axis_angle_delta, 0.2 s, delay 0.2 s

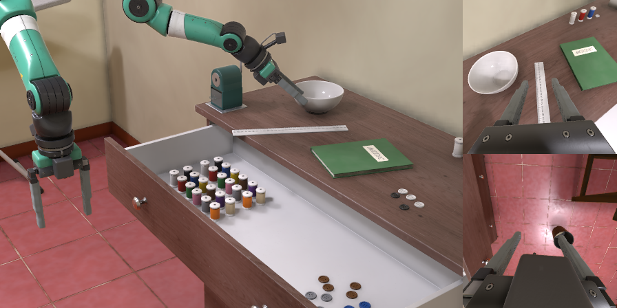R 424 -176 74, 0 0 -100, 0 -100 0, 80. L 213 539 100, 32 67 -67, 90 -44 -1, 50. Base. Camera 1540 -486 758, -76 47 -44, 52 85 0

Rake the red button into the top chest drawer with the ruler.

done
